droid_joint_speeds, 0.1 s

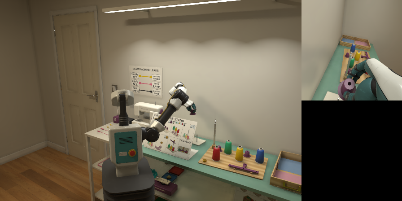R joints -4 136 71 -89 103 -41, 400 -611 302, 15 -42 -90, -86 -50 9, 25, tips 15 25 124, 24 65 126, 6 65 125, -10 42 56, -22 42 51. Torso joints 191. Base. Camera -1419 105 912, 95 -19 -26, -20 -98 -2

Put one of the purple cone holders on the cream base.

[0.00, -0.01, -0.01, -0.01, 0.00, -0.01, 0.89, 0.000, 0.000, 0.000, 0.000, 0.000, 0.000, 0.000, 0.000, 0.000, 0.000, 0.000, 0.000, 0.000, 0.000, 0.000, 0.000, 0.093, -0.050, 0.40]
